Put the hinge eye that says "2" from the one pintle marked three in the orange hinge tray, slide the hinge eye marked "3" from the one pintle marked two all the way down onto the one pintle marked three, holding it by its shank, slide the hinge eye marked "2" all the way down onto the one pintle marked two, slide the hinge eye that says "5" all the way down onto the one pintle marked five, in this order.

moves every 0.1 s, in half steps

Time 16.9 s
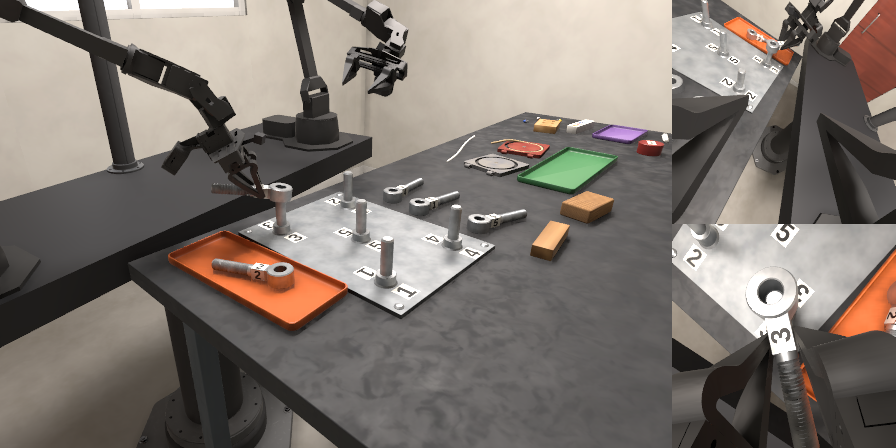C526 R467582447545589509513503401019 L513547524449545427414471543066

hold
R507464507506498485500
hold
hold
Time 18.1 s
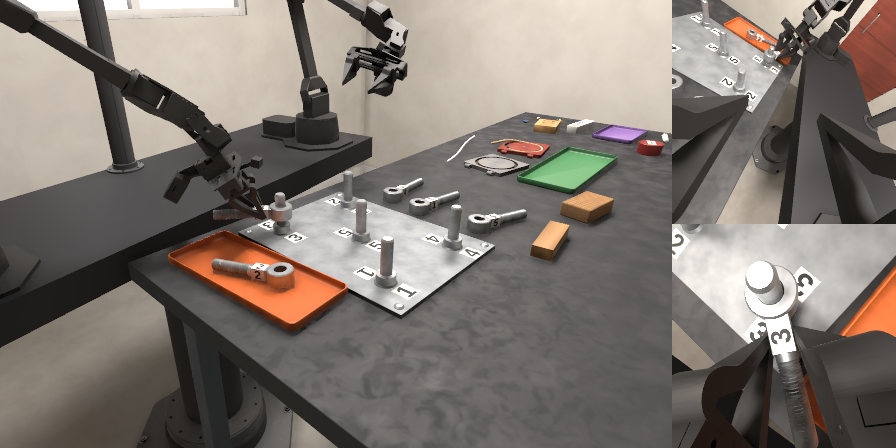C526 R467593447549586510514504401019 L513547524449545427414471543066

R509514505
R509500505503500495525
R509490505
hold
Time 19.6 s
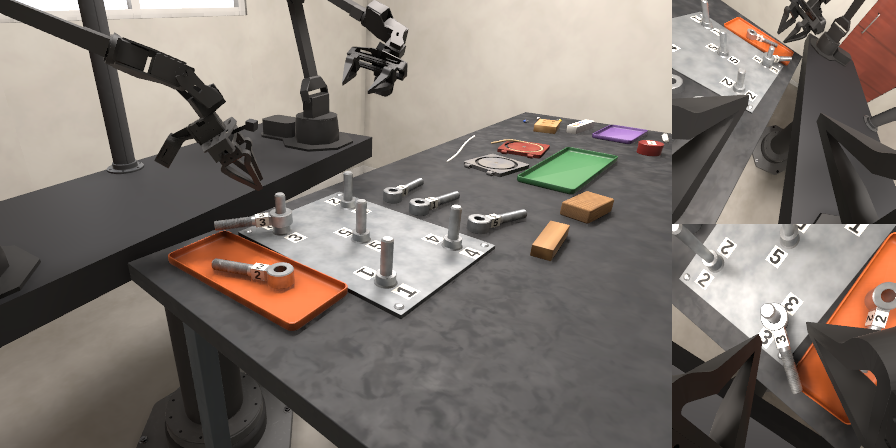C526 R467574442552585506505504400044 L513547524449545427414471543066

R502466340500566486500
R501488338499566484500
R504516366498552486500
R508542401498534488500
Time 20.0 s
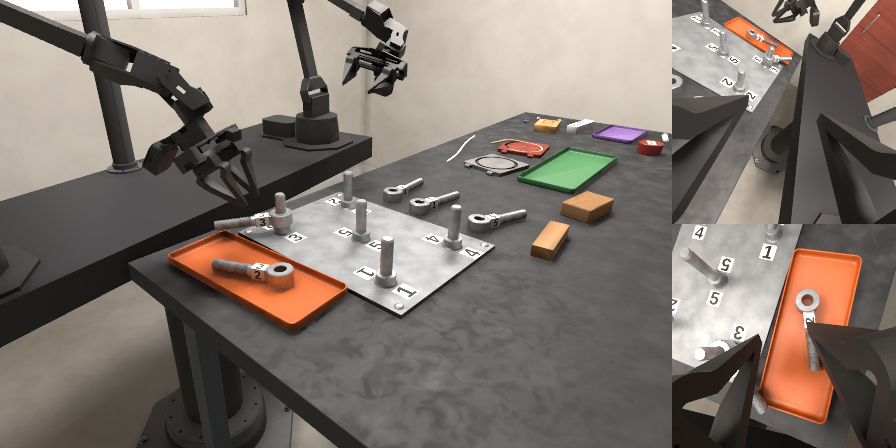C526 R467573421554583488472505404044 L513547524449545427414471543066

R510556439
R509564468499506496500
R508546485
R507524493
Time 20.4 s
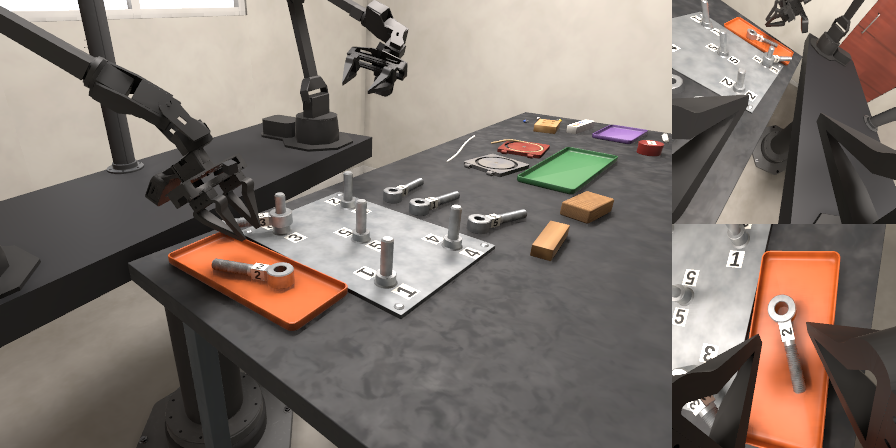C526 R468583410555582482462505408044 L513547524449545427414471543066

R506508497
hold
hold
hold
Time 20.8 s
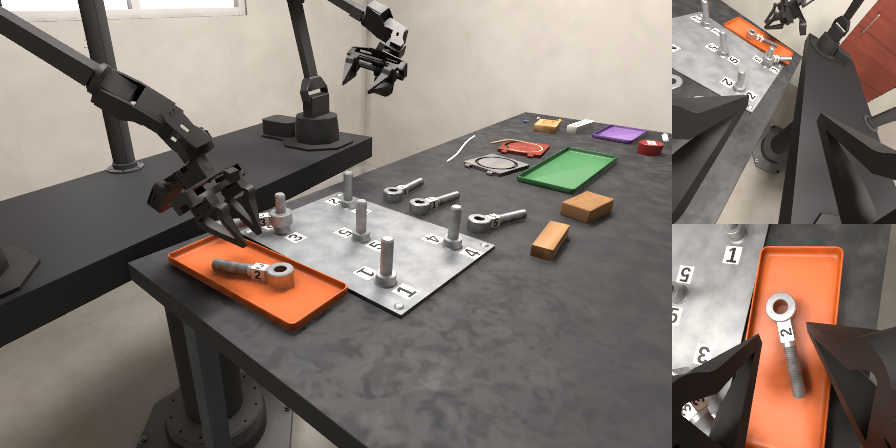C526 R468585410555582482462505407044 L513547524449545427414471543066

hold
R507520495500502500500
R511546494
R513564494
R513564494
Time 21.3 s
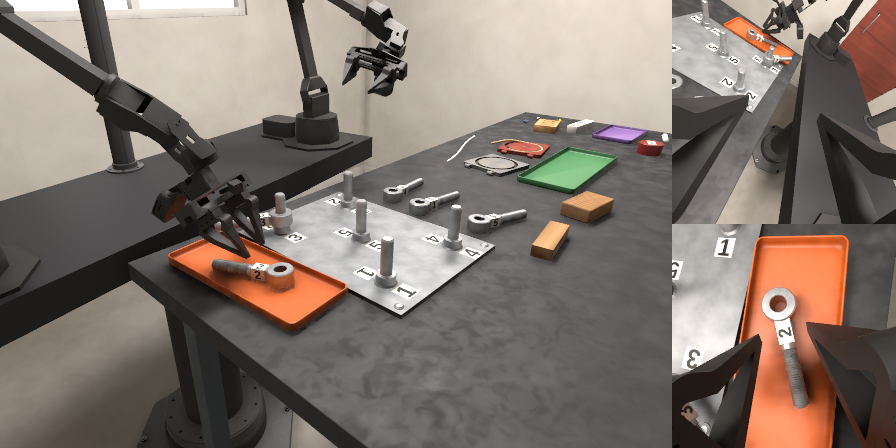C526 R469591410554582481461505408044 L513547524449545427414471543066

R510556496500500500500
R508544497
R506528497
hold
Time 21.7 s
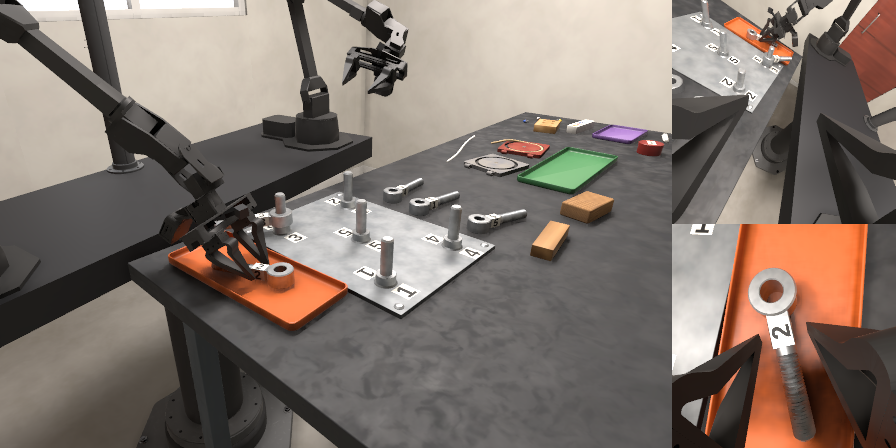C526 R470600410553582481461505408044 L513547524449545427414471543066

hold
hold
hold
R503494495502502498460
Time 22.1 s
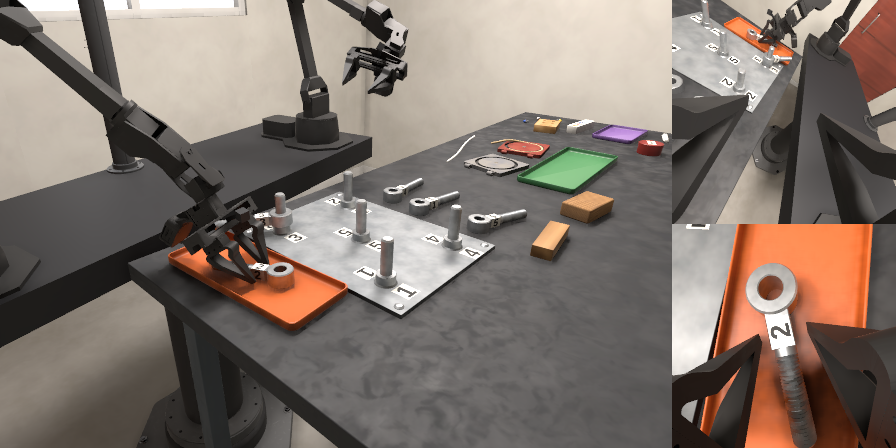C526 R470601410554582482462504408044 L513547524449545427414471543066

R503494495502502498460
R503494495502502498464
hold
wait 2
R514448500501500492500
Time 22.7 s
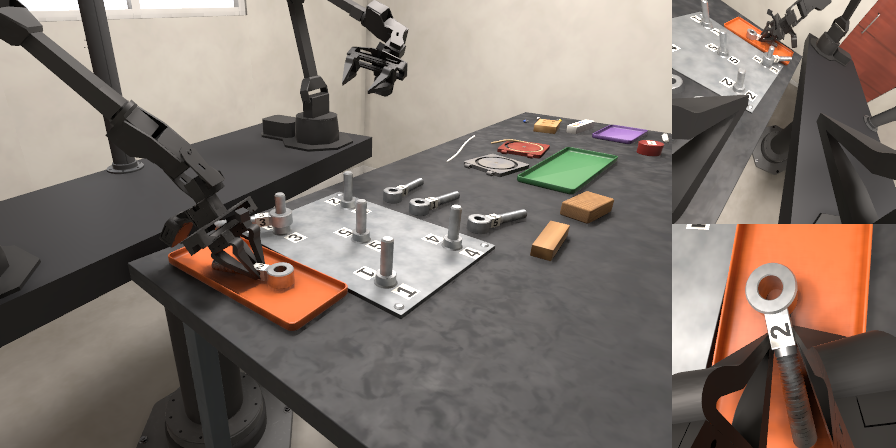C526 R470601410554582482461505408019 L513547524449545427414471543066

R523404504500500488500
R527364504502500486500
R534334509
R532330521505500483500
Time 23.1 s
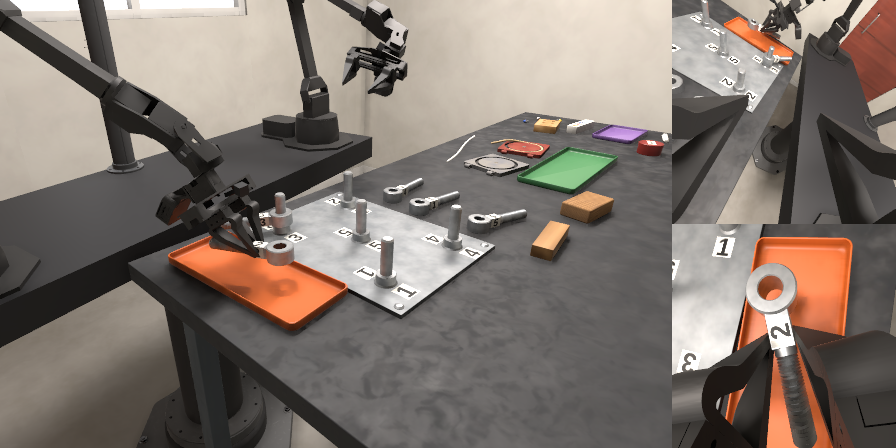C526 R471588410554582481462503407019 L513547524449545427414471543066

R533342537504496487500
R541372574502484498500
R553402613501472506500
R564426641502464510500
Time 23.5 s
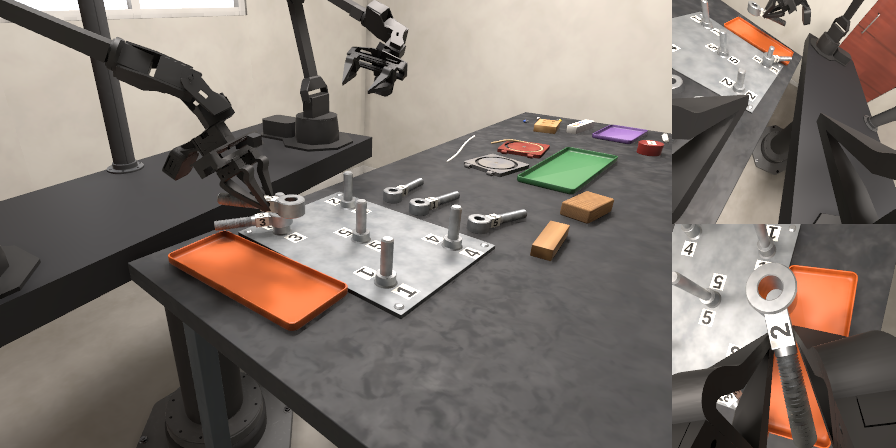C526 R476573419552584485470501405019 L513547524449545427414471543066

R568452655502462514500
R569460657504460512500
R569458657504460512500
R569456657506460509500
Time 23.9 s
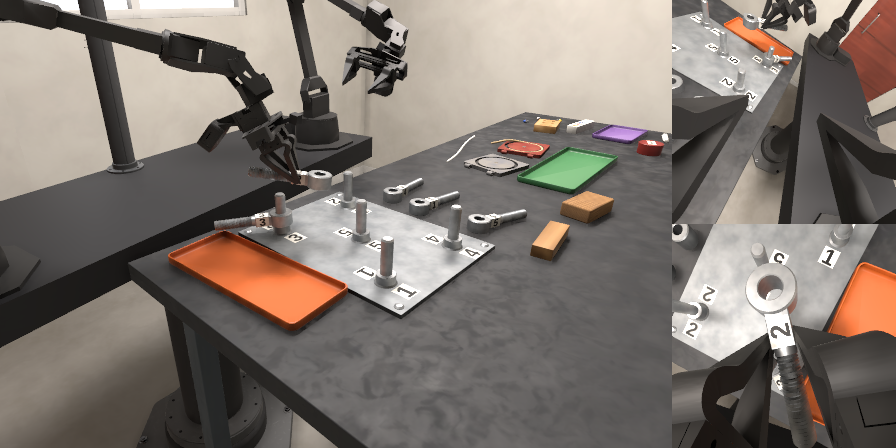C526 R484572440545589494489499401019 L513547524449545427414471543066

R567454657505460507500
R564452654507460505500
R561452646507462505500
R554456627509466503500
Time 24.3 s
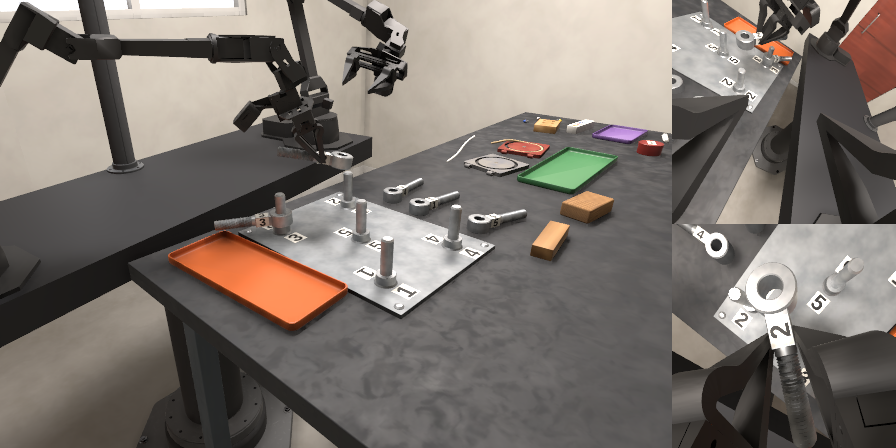C526 R495571465537593505514500401019 L513547524449545427414471543066

R541464603508472501500
R528478568506482499500
R517488542
R512476522505496493500
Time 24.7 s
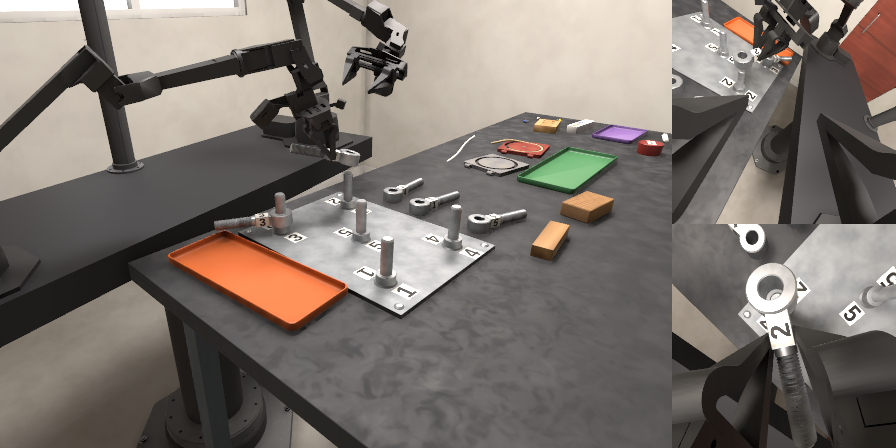C526 R498574476532594509523502403019 L513547524449545427414471543066

R510456512506498489500
R508444509
R508442509508498487500
hold
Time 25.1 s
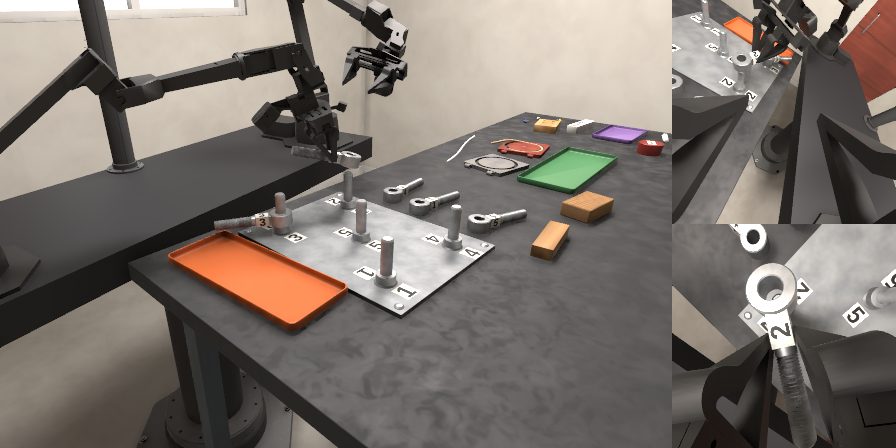C526 R499575476533594510523502403019 L513547524449545427414471543066

hold
hold
hold
R506430501506500487500
R508430497506502485500
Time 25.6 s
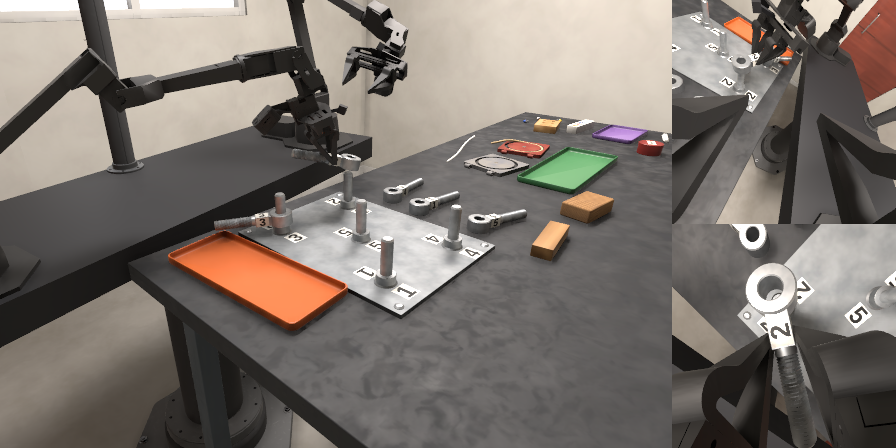C526 R499576476532594510523502403019 L513547524449545427414471543066

R508434497
R508432497
R508432501
R506434501
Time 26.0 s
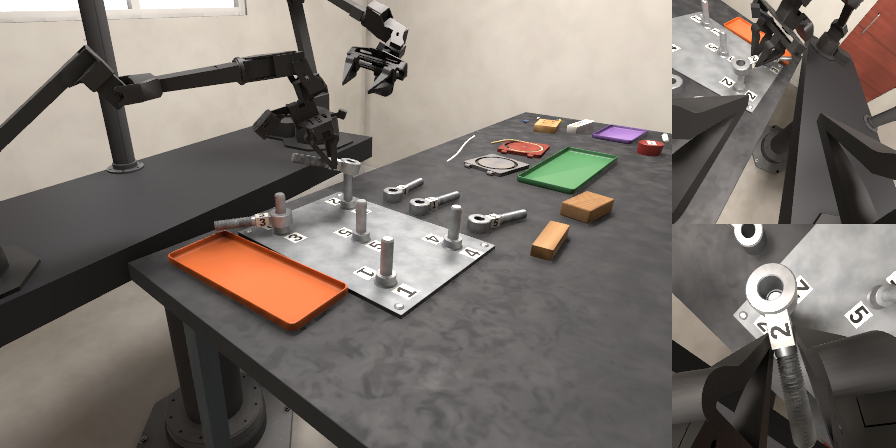C526 R499578476533594509523501403019 L513547524449545427414471543066

R504434501
R503434504
R501434504508500485500
R501440506509500482500
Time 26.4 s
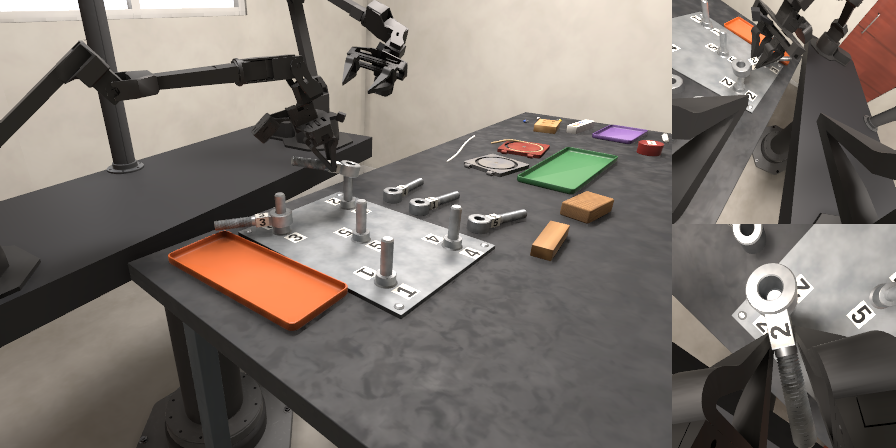C526 R498580476534594510523502403019 L513547524449545427414471543066

R501448508510500476500
R503454508511500470500
R503452508512500472500
hold
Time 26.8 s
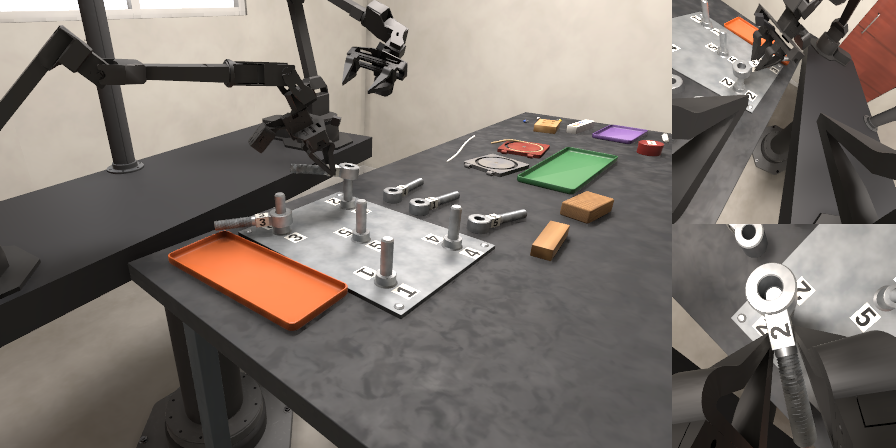C526 R498582476541590512523502403019 L513547524449545427414471543066

hold
hold
R508440509508500485500
R508450511507500483500
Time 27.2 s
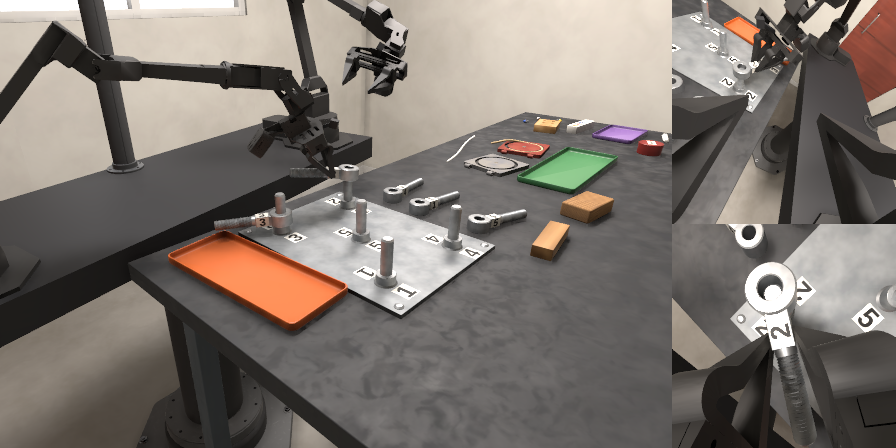C526 R498583476543590512523503403019 L513547524449545427414471543066

R508478509506500485500
R506502509504500489500
R506514509
R506518509
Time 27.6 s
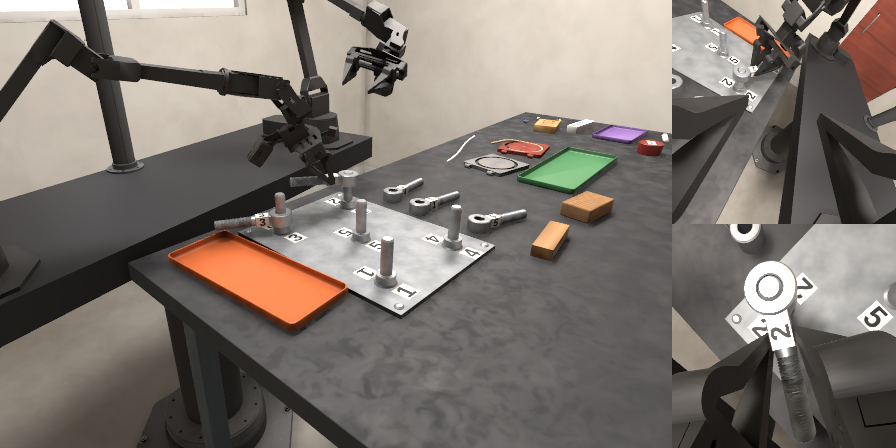C526 R498586475545588513522502403019 L513547524449545427414471543066

R506522509
R508514511
R508502511
R508488511503498493525
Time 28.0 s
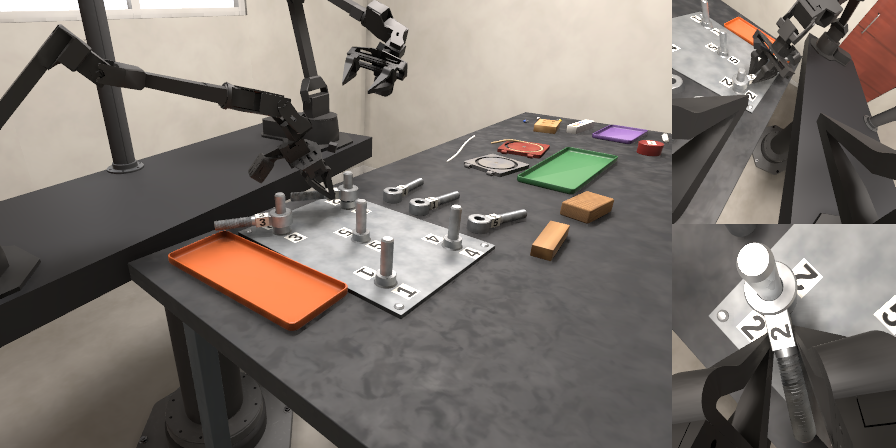C526 R498595475545588512522502403019 L513547524449545427414471543066

hold
R506476509
hold
hold
hold
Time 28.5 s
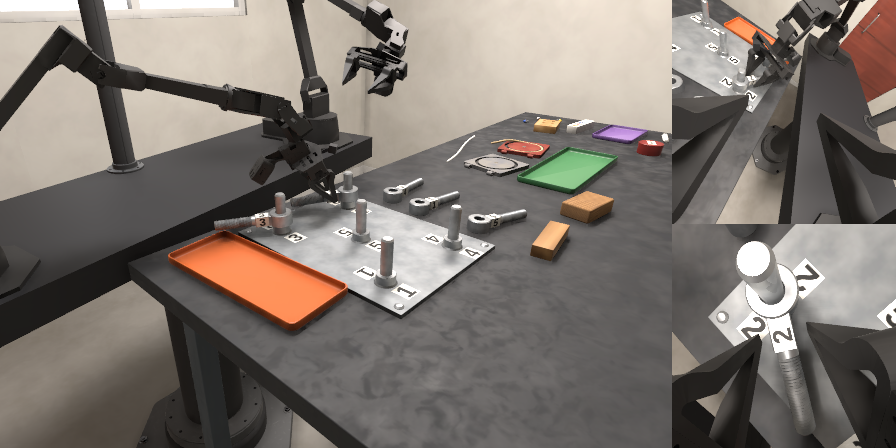C526 R498595476546588513523503403044 L513547524449545427414471543066

R510430509505500493500 L503488495495500497500
R513384508504500489500 L507486491495500495500
R515344508 L524492474494500489500
R512316500508500487500 L548500449497500480497
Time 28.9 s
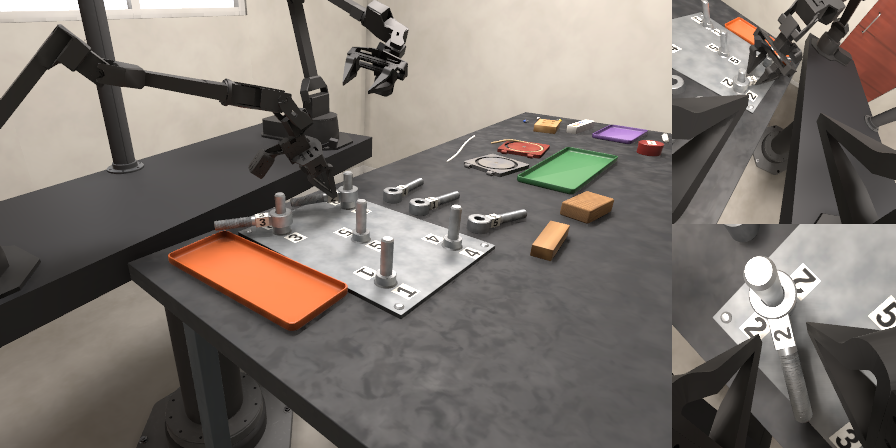C526 R498590475545588512522502403044 L514547524449545427414472542066

R497326472508506488500 L578514418497500470500
R483350432511516492500 L602526394500500462497
R468382384511526494500 L618532379501500455500
R458412345512536496500 L625532372502500453500
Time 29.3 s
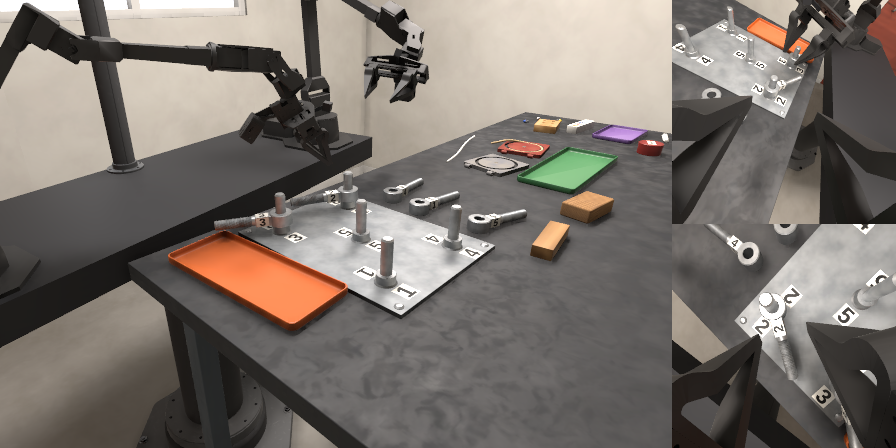C526 R495572469546588512517504402044 L527552510457553427410486542060

R449432328513540496500 L626530369502500453500
R442440325513540494500 L626528369502500453496
R439444328513540494500 L627526371502502453500
R439444328513540494500 L629526371505502455500
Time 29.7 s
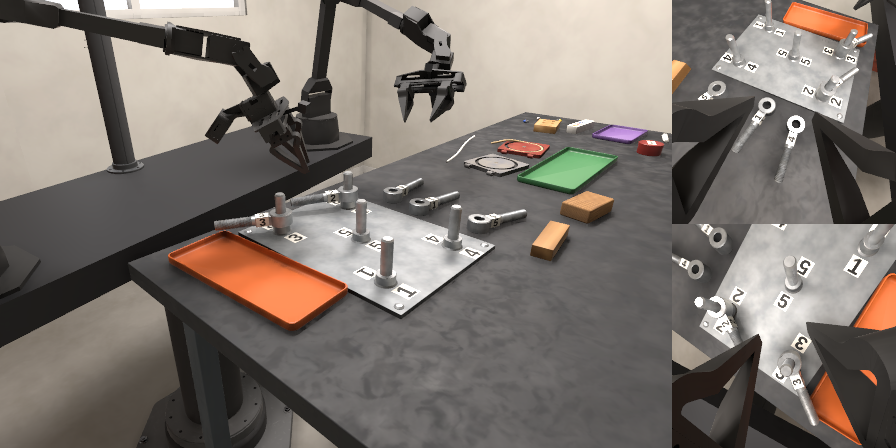C526 R486567442547588506496509401044 L547559490471564429410506542056

R439446328511540492500 L629524371505502455500
R438448326511540492500 L627524371504502453495
R437450328511540492500 L621522376505502455500
R437450332511538492500 L610524384505504457500
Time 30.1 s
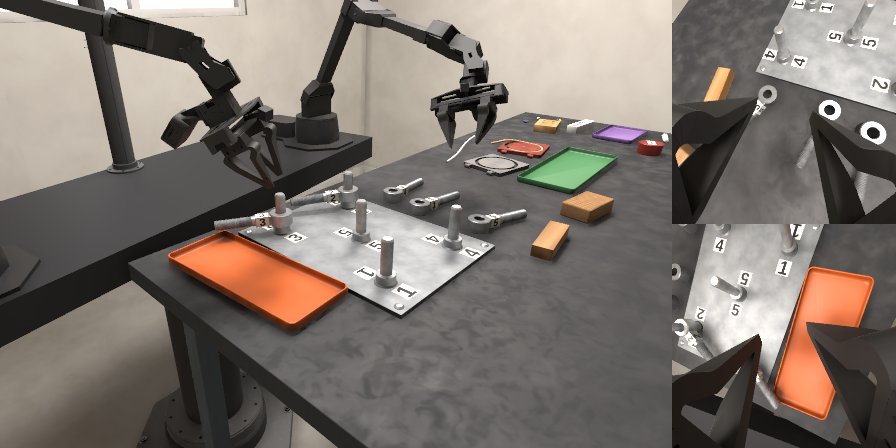C526 R476563415548588500474514404044 L567567471486573433414524544051

R442454345509534490500 L591534402502502465500
R449458365507530491500 L568544424500502474500
R459464399505524491500 L544548446
R472468432503516493500 L528542461
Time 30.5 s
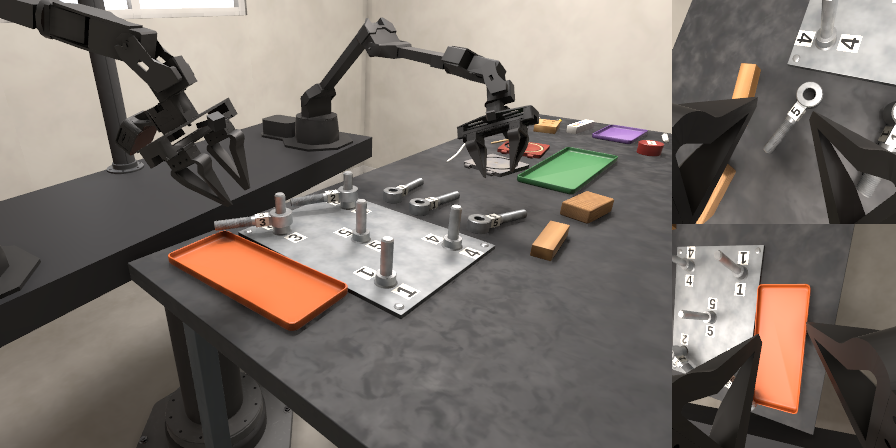C526 R468560392549587495458518411044 L579578459496576435418535546051

R484472462 L516522473
R491476483501504494500 L509500480493502493500
L506482485
L504474487493502495500
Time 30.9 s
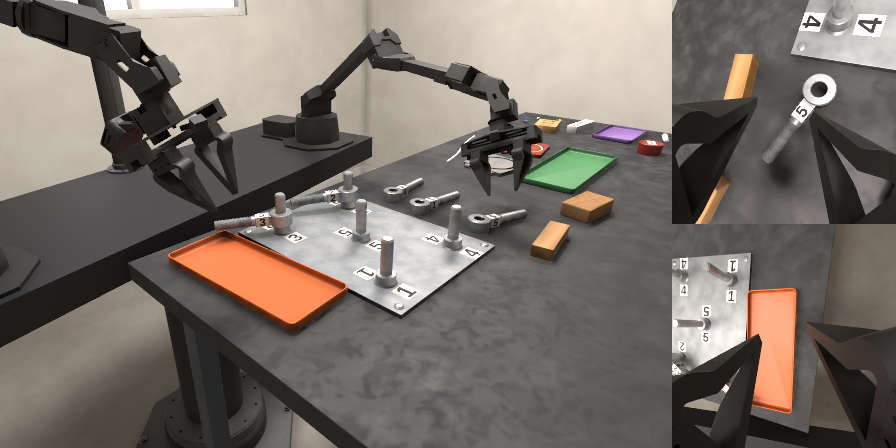C526 R465559387549587494455519413044 L581585457497576436419536546051

hold
hold
L502470489
hold
L501476492493500497496
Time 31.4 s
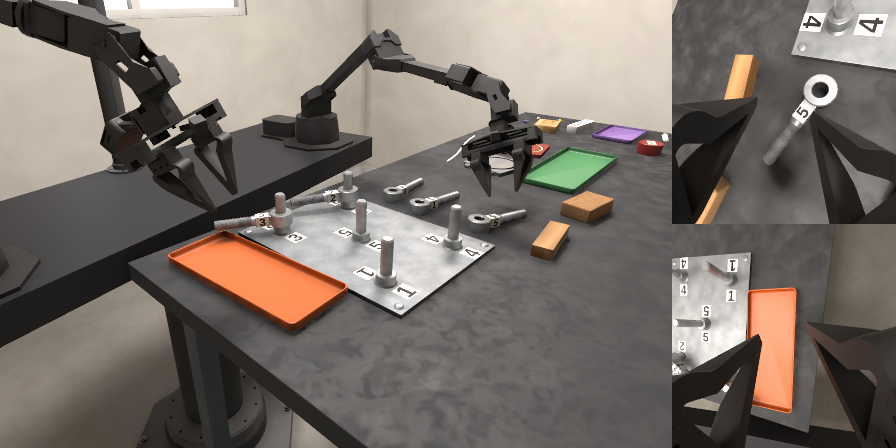C526 R465559387549587494455519413044 L581585457497576435419536546051

L497502496494502503500
L494532501496502511495
L492552501498504514500
L498554500496502513500
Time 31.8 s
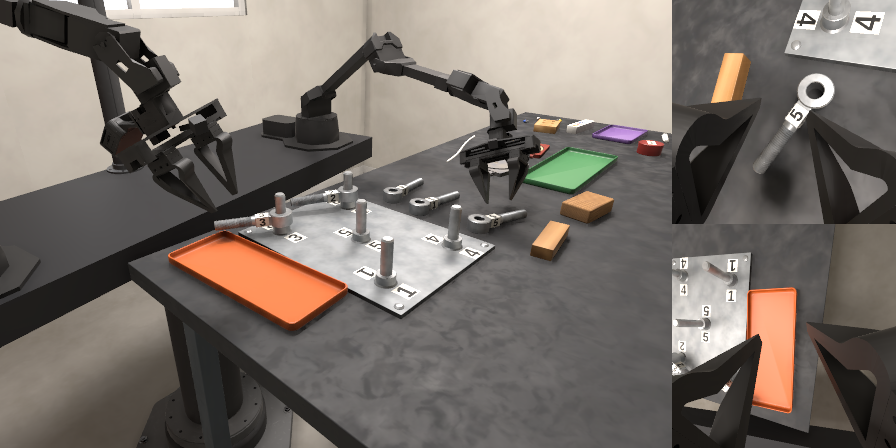C526 R465559387549587494455519413044 L579590456492576435418532547045

L502542498
L505524495494500501500
L504512497
L504502497
